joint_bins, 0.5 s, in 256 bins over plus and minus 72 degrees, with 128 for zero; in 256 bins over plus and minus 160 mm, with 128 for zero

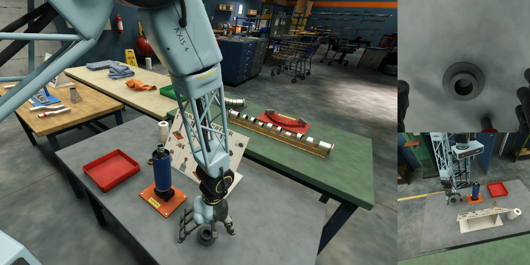R joints 41 49 2 117 -5 15 -148, 494 -354 52, -1 1 -100, -40 92 1, 152, tips 0 -91 177, 30 92 178, 0 88 179, -30 92 177. Torso joints 585. Base. Camera 136 -439 702, 79 30 -54, 38 -92 4

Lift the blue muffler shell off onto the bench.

128 123 128 129 129 131 127 241 128 135 128 128 120 128 128 122 127 128 120 128 128 128 128 128
